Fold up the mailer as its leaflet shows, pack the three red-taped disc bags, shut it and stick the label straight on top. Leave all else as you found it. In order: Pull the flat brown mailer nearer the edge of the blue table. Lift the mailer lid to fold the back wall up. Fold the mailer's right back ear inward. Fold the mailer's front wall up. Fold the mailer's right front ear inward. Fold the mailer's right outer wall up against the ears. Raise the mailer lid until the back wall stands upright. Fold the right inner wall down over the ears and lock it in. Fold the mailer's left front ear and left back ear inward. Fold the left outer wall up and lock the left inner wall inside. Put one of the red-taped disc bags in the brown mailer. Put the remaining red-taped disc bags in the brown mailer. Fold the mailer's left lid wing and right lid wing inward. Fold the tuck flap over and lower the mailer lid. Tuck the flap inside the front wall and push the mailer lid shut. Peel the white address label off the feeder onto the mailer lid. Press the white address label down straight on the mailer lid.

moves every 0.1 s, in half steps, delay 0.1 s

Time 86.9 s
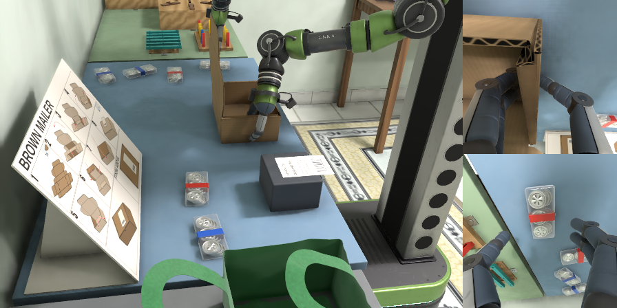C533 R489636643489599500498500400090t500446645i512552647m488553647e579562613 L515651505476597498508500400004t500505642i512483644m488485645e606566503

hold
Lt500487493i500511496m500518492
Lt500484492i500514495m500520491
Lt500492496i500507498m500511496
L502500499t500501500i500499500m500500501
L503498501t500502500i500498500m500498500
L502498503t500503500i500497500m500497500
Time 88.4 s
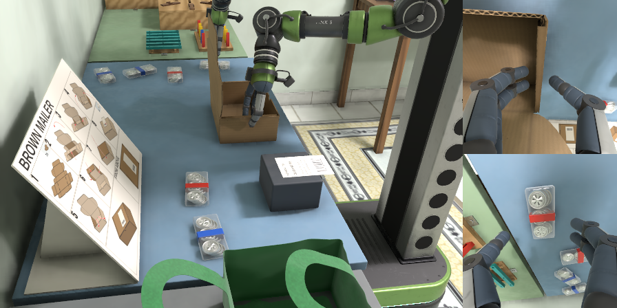C533 R489636643489599500498500400090t500446645i512552647m488553647e579562613 L515634506484599498511500401029t500523645i512476646m488477646e604566503

L502474472502496482500
L502488479
L505496489
hold
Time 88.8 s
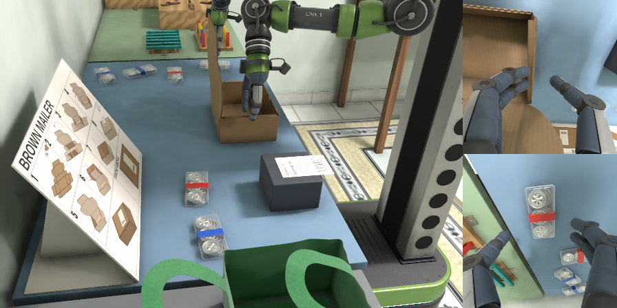C533 R489636643489599500498500400090t500446645i512552647m488553647e579562613 L515630502494600499513500401030t500524646i512477646m488477646e601565503

hold
hold
L502512499500498500500
L503520501
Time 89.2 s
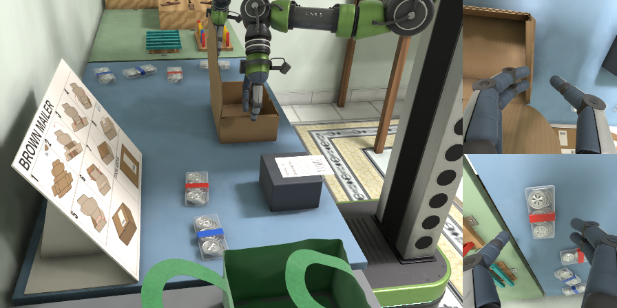C533 R489636643489599500498500400090t500446645i512552647m488553647e579562613 L515630502494600499513500401030t500524646i512477646m488477646e601565503

L503524501
L501522502500498500500
L500520500
L502522499
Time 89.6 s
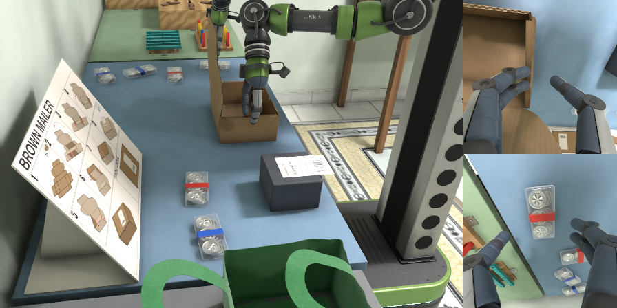C533 R489636643489599500498500400090t500446645i512552647m488553647e579562613 L515632502495600499514500401029t500524646i512478646m488478646e600565503

Li500499501m500498501
Lm500497502
Li500497502
Lm500496503
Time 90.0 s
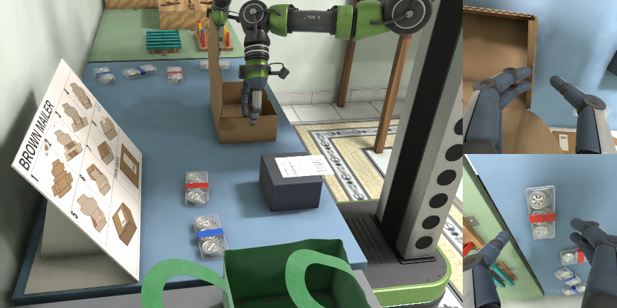C533 R489636643489599500498500400090t500446645i512552647m488553647e579562613 L514633502494600500514501401028t500524646i512479645m488480645e600564503

Li500496503m500495504
hold
Li500495503m500494504
Lm500493503
R499516496t500505500i500496500m500496500 L505508497t500508500i500486502m500485503
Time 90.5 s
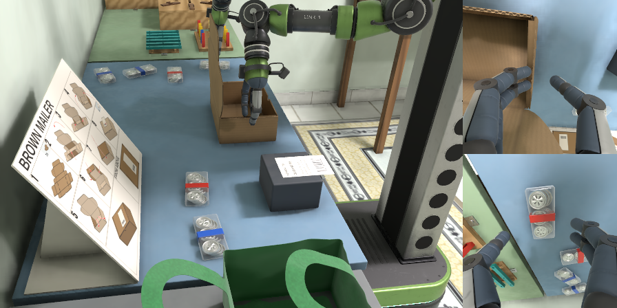C533 R489636643489599500498500400090t500446645i512552647m488553647e579562613 L514633502494600500514501401028t500524646i512479646m488479646e600564503

R497540492502500499500 L502488496t500516500i500475501m500473502
R496560491t500505500m500496500 L504474488503488505500t500523500i500464499m500461499
R497566492t500505500i500496500m500495500 L507462475513464515500t500524500i500474498m500470498
R502560496t500505500i500496500 L516466463523440526500i500488499m500488498
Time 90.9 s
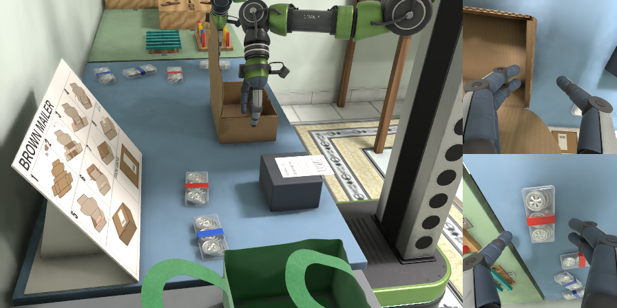C533 R488643642490600501498500400081t500451645i512549647m488549647e575561613 L514630501493600501518502402073t500541646i512452648m488451648e602565502

R503548498t500505500i500496500m500495500 L518472456526426528500i500499499m500500499
R504534499t500505500i500496500m500495500 L516480453526420528500i500502500m500504500
Rt500505500i500496500m500495500 L509484453526418523500
Rt500505500i500496500m500495500 L503488452524416520500
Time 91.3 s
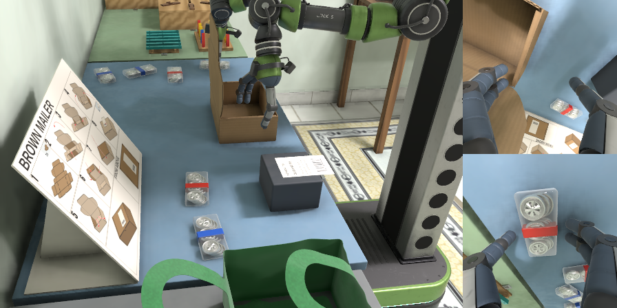C533 R488650642490599501498500400072t500456645i512545647m488545647e572560613 L516626495478597508550519415091t500554646i512447646m488446646e607567499

Rt500505500i500496500m500495500 L502490453523416516500
R503502501t500505500i500495500m500495500 L499494452521414512500
Rt500505500i500495500m500495500 L496496452521414510500
Rt500505500i500495500m500495500 L492498452521412505500
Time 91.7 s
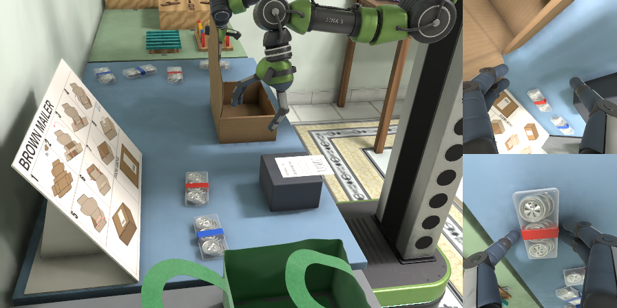C533 R488651642490599501498500400061t500461645i512540647m488539647e572559613 L516624487463593507580535452090t500554646i512447647m488447647e609567497

Rt500505500i500495500m500495500 L487500453518412502500
Rt500505500i500495500m500495500 L483502454519412499500
Rt500505500i500495500m500495500 L481504455518412498500
Rt500499500i500494500m500499500 L479504456518412495500
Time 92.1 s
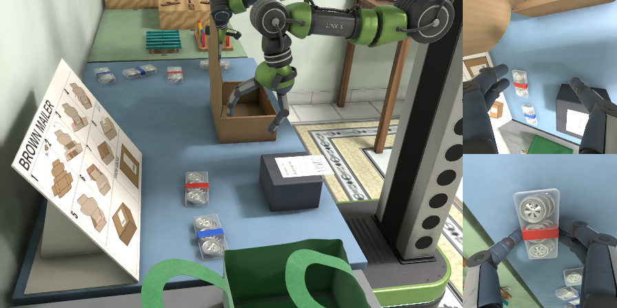C533 R488651642490599501498500400050t500467646i512535647m488534647e572559613 L513624478460592496591540507090t500554646i512447647m488447647e604566494

Rt500501500i500499500 L479504456519412492500
Rt500504499i500497499m500497499 L476504458519412492500
Rt500509498i500496499m500494499 L474504459519412492500
R502496499t500511498i500494499m500493499 L473504460518412490500
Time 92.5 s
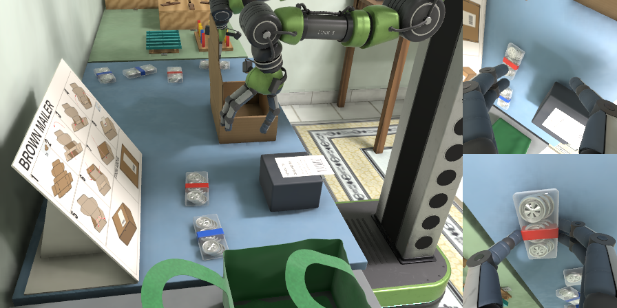C533 R488651642490599501498500400049t500467646i512533647m488533647e572559613 L509624472467594488580534550090t500554646i512447647m488447647e598564491

R502484499i500493499m500493499 L472502463519414489500
R502464499m500492499 L471500464519414489500
R503442501 L469500465518412490500
R508428480502498499500 L470498467518412490500
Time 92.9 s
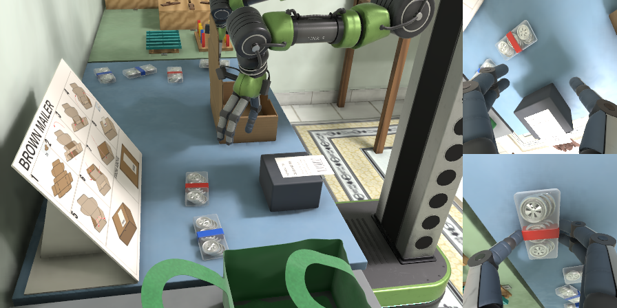C533 R488648642490599501498500400047t500469645i512533647m488533647e574560613 L504625465482597485541521589090t500554646i512447647m488447647e588560485

R518424441501492494500 L468498468519412492500
R527432401502490492500 L470496470519412492500
R535450374502488492500 L468496471517412493500
R541466362501490494500 L469494473515412494500
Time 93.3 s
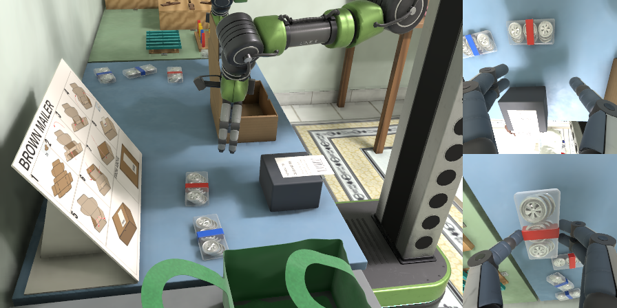C533 R490637635492600501502501400047t500469645i512533647m488533647e580563610 L499624460493599489499511599090t500554646i512447647m488447647e584557481

R545476360499492496500 L470492477515412494500
R546482359498494497500 L471490479514412495500
R545484357 L470490482514412495500
R542484357497496499500 L470490482512412497500
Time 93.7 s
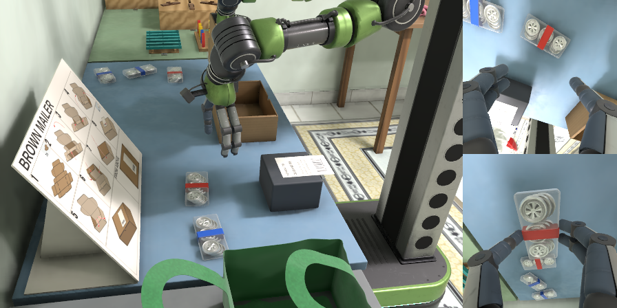C533 R497631608495600501507502400047t500469645i512533647m488533647e588565603 L493623455502600497445503583090t500554646i512447647m488447647e581554477

R540482356 L469488483511410498500
R537480356498496501500 L470488484509410499500
R534478358 L471490486509410499500
R530478360498498501500 L473492489509410499500
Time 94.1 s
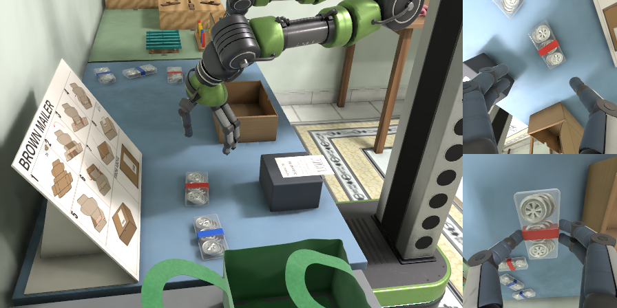C533 R503628587494600501509501400047t500469645i512533647m488533647e589565599 L488621453504600504414501551090t500554646i512447647m488447647e581554477

R525476364497498502500 L472494490507410500500
R519478365498498504500 L475496493506426501500
R513484370498498504500 L485496496504454502500
R503494381498496504500 L494498499501480502500
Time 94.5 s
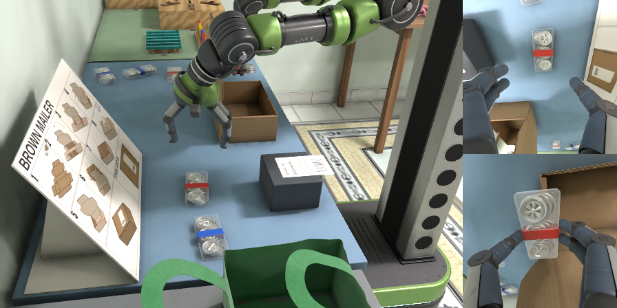C533 R507624561492600500510501401047t500469645i512533647m488533647e586563590 L483620451501599510400501499090t500554646i512447647m488447647e580554479

R491510399498494504500
R488516426498494504500
R492514460
hold
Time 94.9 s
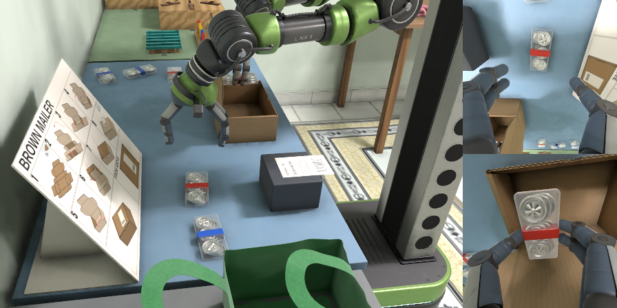C533 R506625545490600500513501401047t500469645i512533647m488533647e581559582 L482620450499599511400500494090t500554646i512447647m488447647e581554479

hold
hold
hold
hold
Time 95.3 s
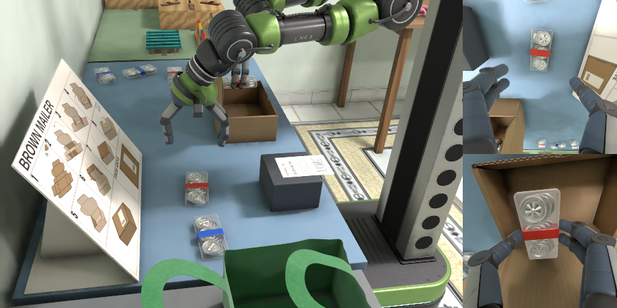C533 R505626544490599499513501401047t500469645i512533647m488533647e581559582 L482620451499599511400500494090t500554646i512447647m488447647e581554479

hold
L504500502
L505498504
hold
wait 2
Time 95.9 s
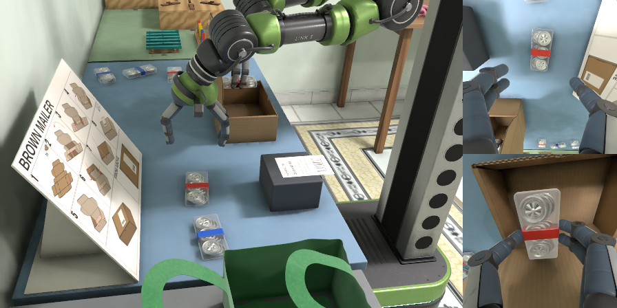C533 R505626544490599499513500401047t500469645i512533647m488533647e581559582 L482620451499599511400500494090t500554646i512447647m488447647e581555479

hold
R501532504
R502562506498498501500
R502586506
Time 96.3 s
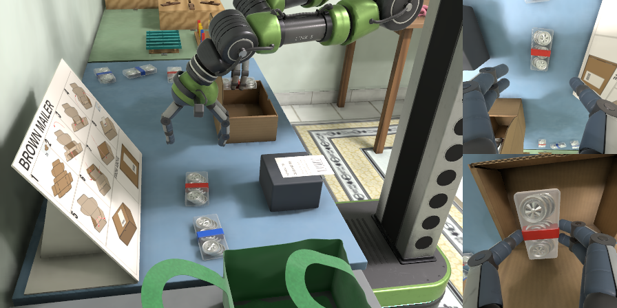C533 R505630544490599499513500401047t500469645i512533647m488533647e580559581 L482620451499599511400500494090t500554646i512447647m488447647e581555479

R502590503
R504586502
R503580501
R504562502
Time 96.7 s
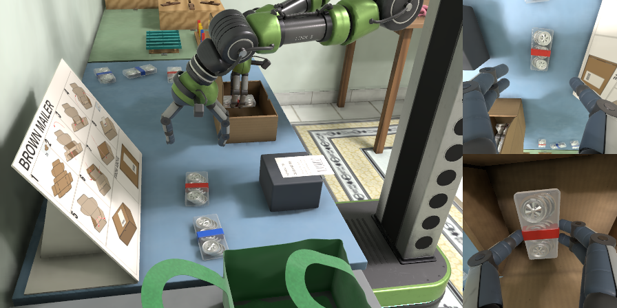C533 R505645545490599499514500401047t500469645i512533647m488533647e577557579 L482620451499599511400500494090t500554646i512447647m488447647e581555479

R503544501
R504524502
hold
hold
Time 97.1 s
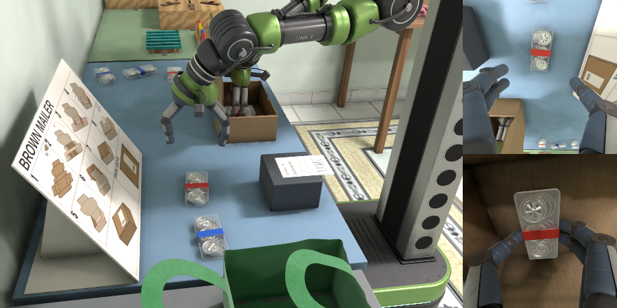C533 R505650544489599498514500401047t500469645i512533647m488533647e574555577 L482620451499599511400500494090t500554646i512447647m488447647e581555479

hold
Rt500506499i500494499m500494499
R501498502t500502500i500498500m500498500
Rt500499500i500501500m500501500
R501494502t500498500i500502500m500502500
R501488502t500497500i500504500m500504500
R502476503t500496500i500505500m500505500
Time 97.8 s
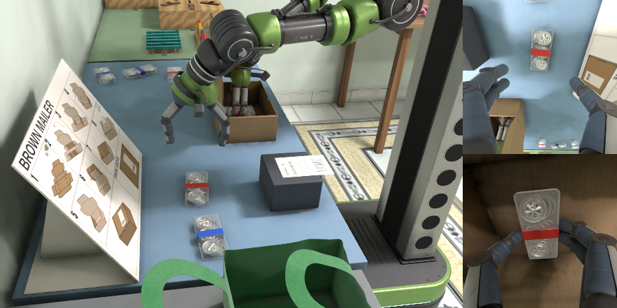C533 R505650544489599498514500401051t500467645i512535647m488535647e574555577 L482620451499599511400500494090t500554646i512447647m488447647e581555479

R502450503t500487500i500511500m500511500
R504424502t500481500i500517500m500517500
R503400501i500514500m500514500
R506392505498504501500
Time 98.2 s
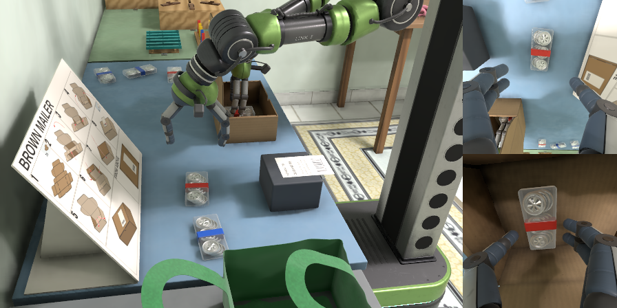C533 R505641544489599498514500401078t500452646i512548647m488548647e579558581 L482620451499599511400500494090t500554646i512447647m488447647e581555479

R515398526487524513500i500503499
R526412552475546527500
R533428572468564534500
R531440581464574537500
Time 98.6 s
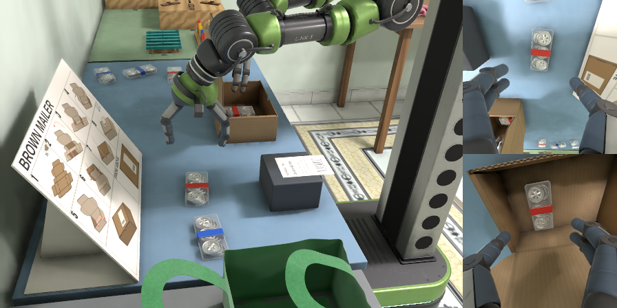C533 R507624549480598492499492400089t500447646i512553647m488553647e590564591 L482620451500599511400500494090t500554646i512447647m488447647e581555479

R522452582467580533500
R513464583469582529500
R504474580470584523500
R496482576472586519500
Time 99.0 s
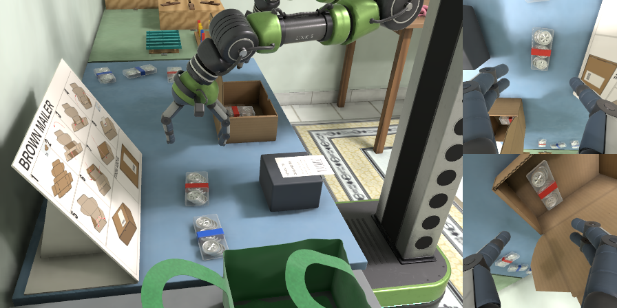C533 R510616562457590489460470414089t500446646i512553646m488553647e601568601 L483620451499599511400500494090t500554646i512447647m488447647e581555479

R488490574473588514500
R481496574472588509500
R474504571473588504500
R470508569474588501500
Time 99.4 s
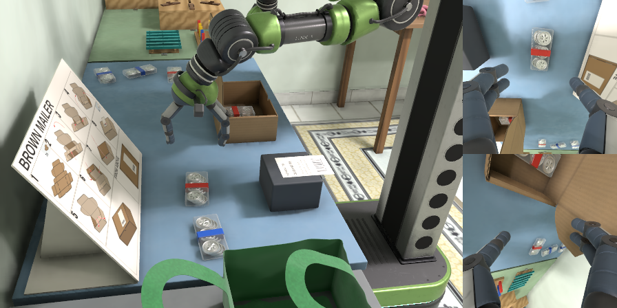C533 R507614575447585499427454449089t500446646i512553646m488553647e603568603 L482620451499599511400500494090t500554646i512447647m488447647e581555479

R463512567474588498500
R458514563473590496500
R453518559474590494500
R451518556474588494500
